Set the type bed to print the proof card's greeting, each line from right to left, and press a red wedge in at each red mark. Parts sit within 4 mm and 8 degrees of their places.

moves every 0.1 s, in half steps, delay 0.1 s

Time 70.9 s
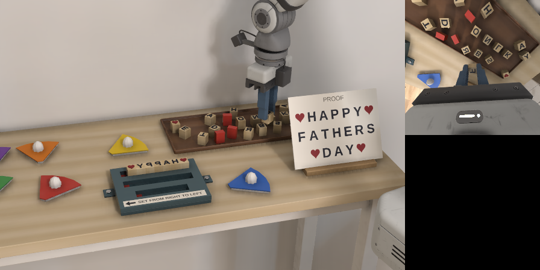C530 R530673560500600501553499585019e578546517

R407500411507446501500
R407500411507446501500
R407498411508444498500
R408498413508444498500
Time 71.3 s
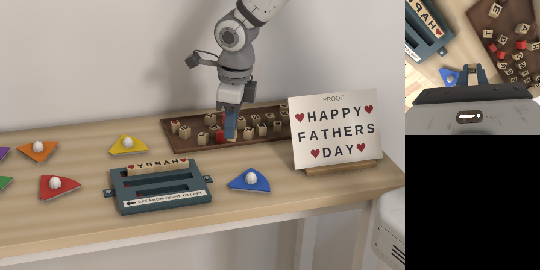C530 R507673538499600508509492599019e567547506

R412502417508448498500
R422506428508454498500
R443510446504468500500
R466514466502480499500
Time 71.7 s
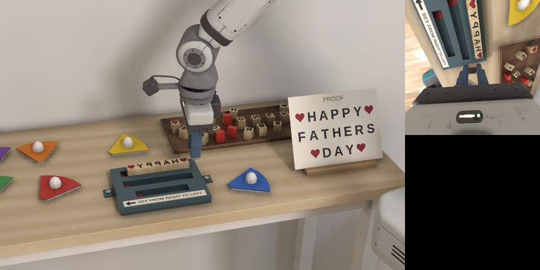C530 R493675525497599512481488597019e559552497

R485510485500490500500
hold
R501500502
hold
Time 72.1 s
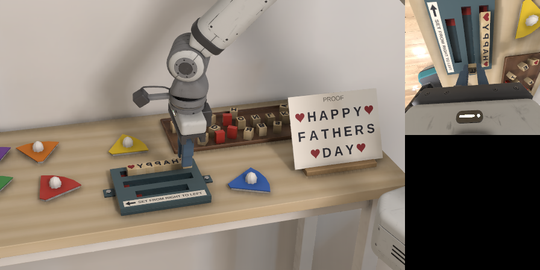C530 R491676523497599512476488596019e557553496

hold
hold
R501514502
R501528502
R499530503
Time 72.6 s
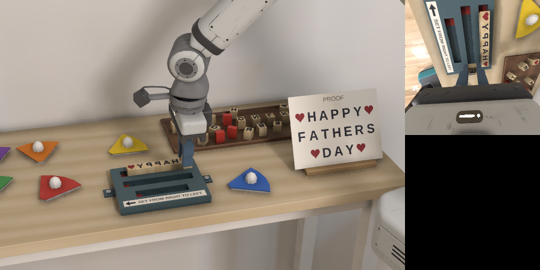C530 R491678523497599512476488596019e556555497

R500522500
R500512500
R501506497
hold
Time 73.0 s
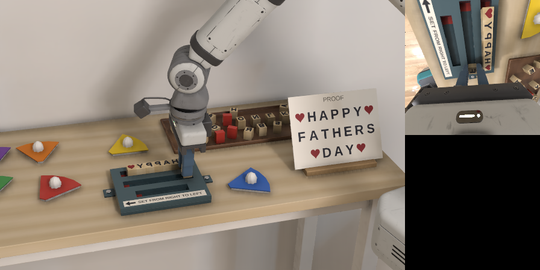C530 R491682524497599512476488596019e554556497

R502502495497500499500
R504504498490500498500
R505508502484500495500
R505512502484500495500
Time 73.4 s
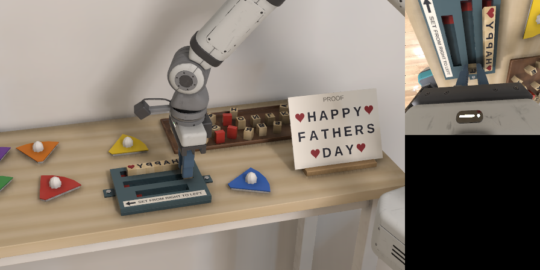C530 R491683523498600507476492597019e554557499

R501512502487500497500
R501506502
hold
hold
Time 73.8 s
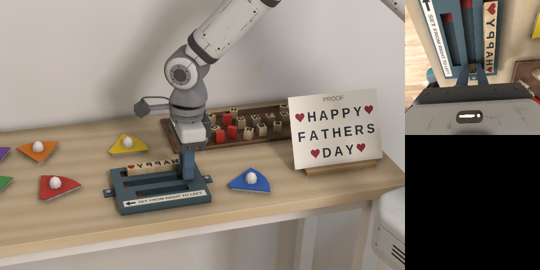C530 R492685524500600499476500597019e553559501

R500500500500500500500
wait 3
R500500500500500500510
R500500500500500500509
hold
hold
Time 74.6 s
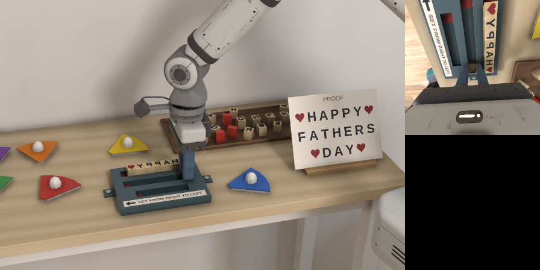C530 R492685524500600499476501597027e553559501

hold
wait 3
R501484502
R502468504502502499500
R506452511502504499500
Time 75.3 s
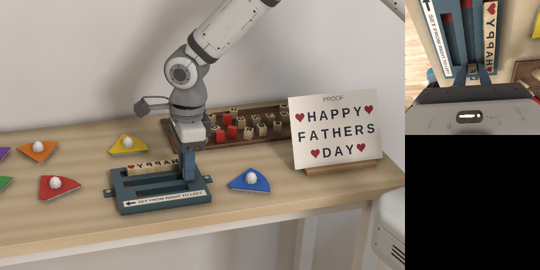C530 R492681524500600500477500597028e555557501

R507446526500510500500
R512460559500524500500
R518482592500538500500
R524496616500548500500
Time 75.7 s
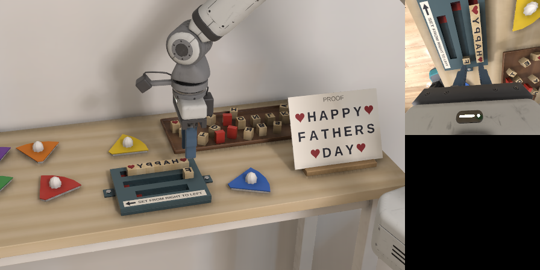C530 R494673533500600500489500599028e559555506

R526500628500554500500
R528500632500556500500
R526500633500556500500
R525502627500552500500
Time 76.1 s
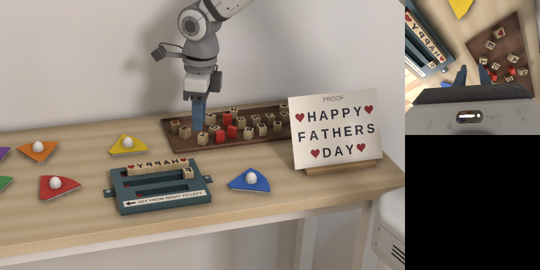C530 R500673561500600500530500596028e562560520

R525504613502548499500
R518512583503536501500
R511518551501522502500
R504512525
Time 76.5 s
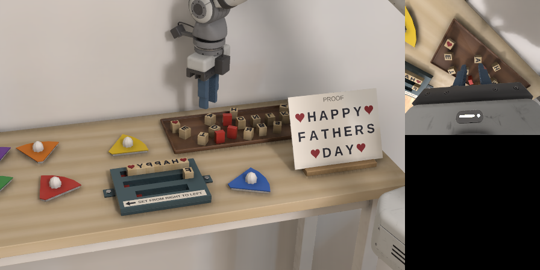C530 R504676583500600500559501581028e564568530

R501504506502502499500
hold
hold
R500506500
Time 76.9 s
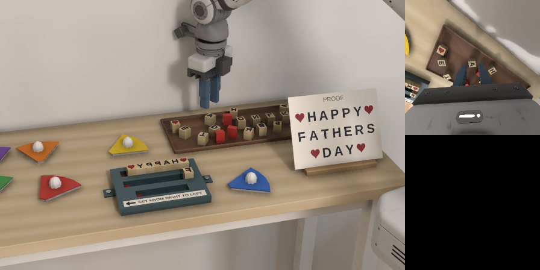C530 R504676584500600500560500580028e563568531

R501514497
R501526497
R501534497
R500536500
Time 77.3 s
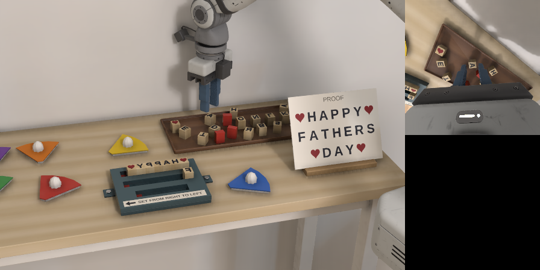C530 R505680584500600500560500580028e562571532

R500528500
R500514500
hold
R500500500
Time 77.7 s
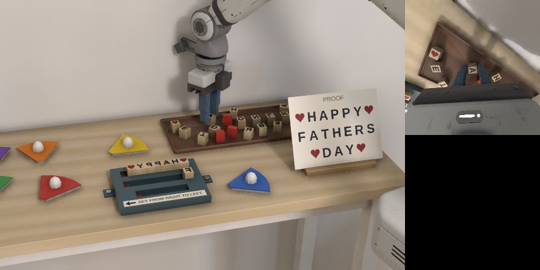C530 R505685584500600500560500580028e561573533

hold
R502500499500500500472
hold
hold
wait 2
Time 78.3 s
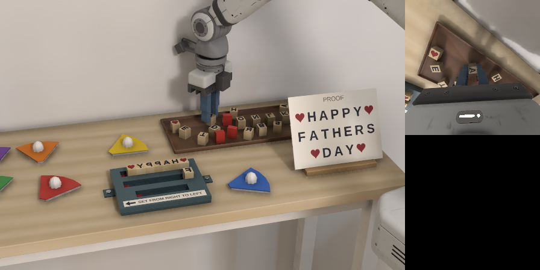C530 R505686584500600500560500580019e561573533

hold
R500486500
R499470498
R498450496
R498442492500496500500
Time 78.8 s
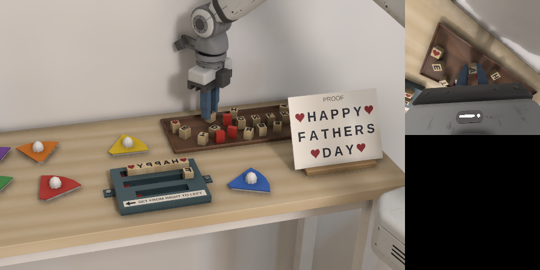C530 R505681584500600500560500580019e563570531

R493456470500488500500
R487476444500478500500
R476492415502466499500
R470498394504456500500
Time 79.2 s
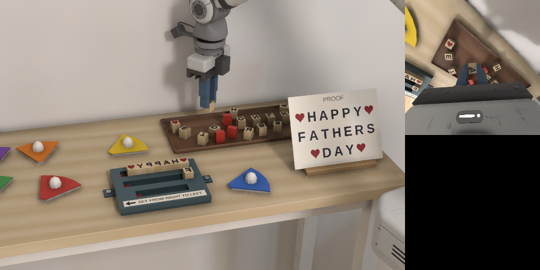C530 R501673572500600501546499589019e563563524

R466500382507452501500
R466498378509450500500
R466498378509450500500
R464500379508452498500
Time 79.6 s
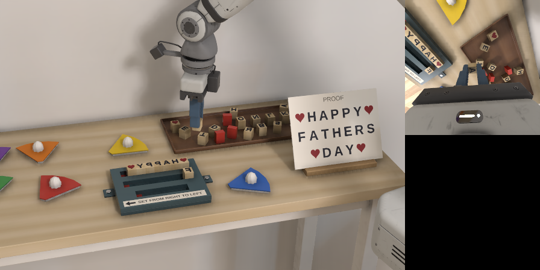C530 R495673550499600507515494599019e560556509

R468502386508454498500
R471504400508458498500
R480510427504470498500
R488516455501482497500
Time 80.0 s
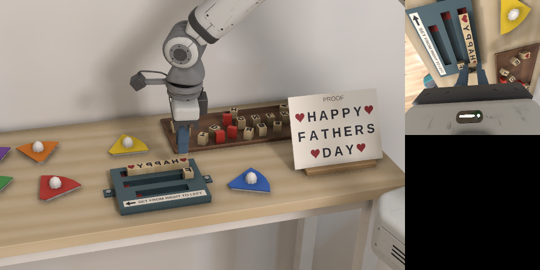C530 R488674525497599512480487597019e556554497

R494512480499492498500
hold
hold
hold
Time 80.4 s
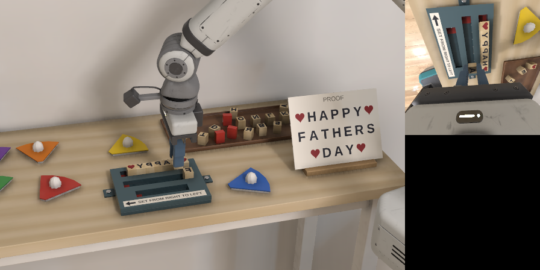C530 R487676522497599512477488596019e555555496

R500514500
R501528502
R501530502
R500522500
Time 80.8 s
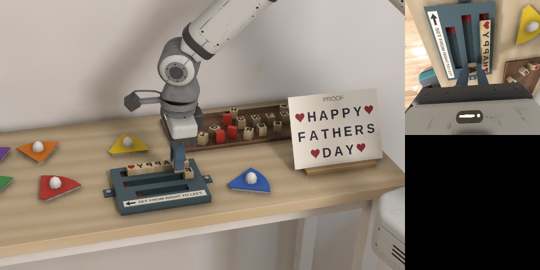C530 R487680523497599512477488596019e553557496

R500512500
R499506498
R501502497
R502502495497500499500
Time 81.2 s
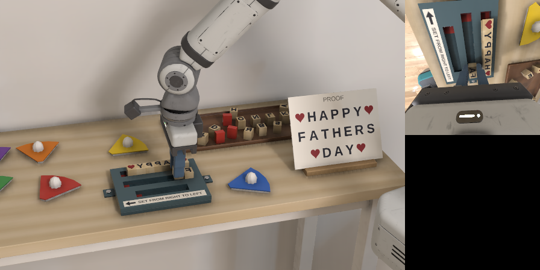C530 R487682522497599512477488596019e552558496

R504504498490500498500
R505508502485500497500
R505512502485500497500
R501510502487500497500
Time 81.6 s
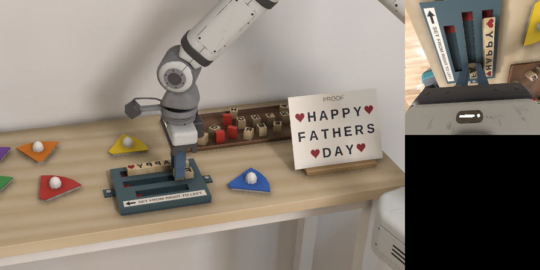C530 R488684523499600504477496597019e552560499

R501506502
hold
hold
R501502502500500500510
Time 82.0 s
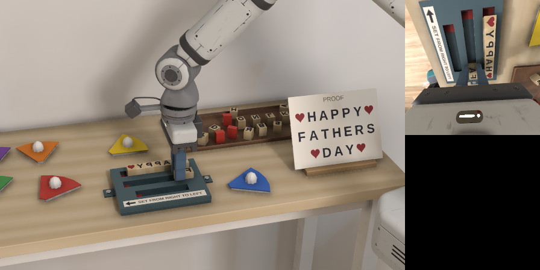C530 R488684523500600500476500597019e551561501

R501502502500500500509
hold
hold
hold
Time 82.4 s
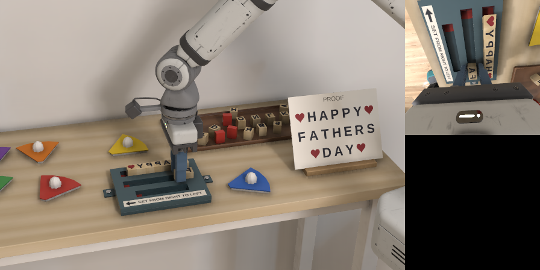C530 R488685523500600500476500597028e551561501

hold
R500486500
R503470501
R504454507502502499500
R507446519502508499500
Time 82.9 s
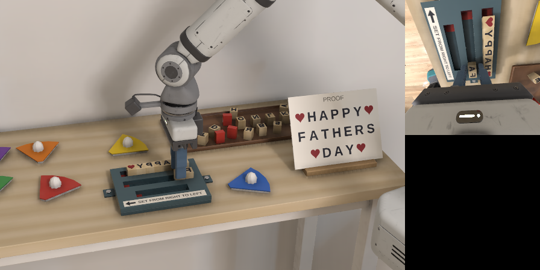C530 R488681523500600500477500597028e554558500

R514458545500520500500
R526480572498532501500
R533494598500544500500
R537498611500552500500
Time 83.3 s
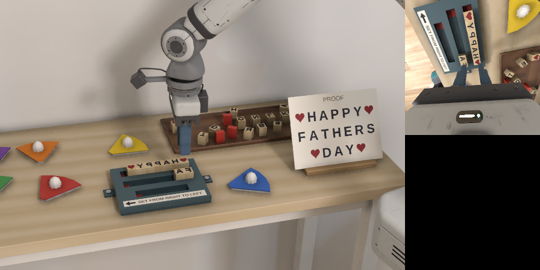C530 R492673535500600500495500600028e559556507

R538502609500550500500
R534506597500544500500
R525514570500532500500
R516516544500520500500
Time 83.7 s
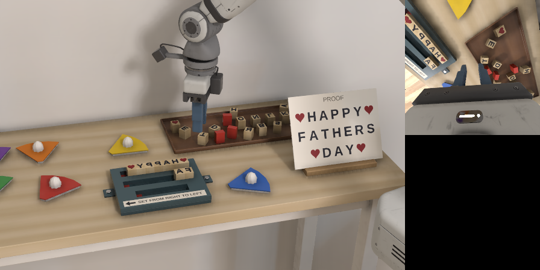C530 R500674557500600500530500596028e562559517

R506510520502510499500
hold
R500500500
hold
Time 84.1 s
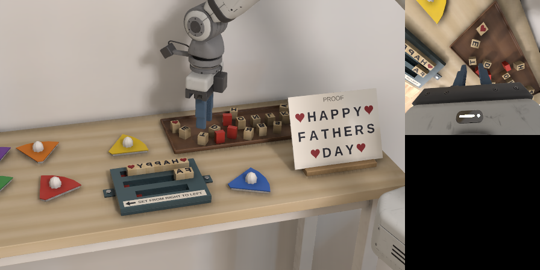C530 R501676561500600500536500593028e562560519

hold
R501506497
R502516499
R500528500
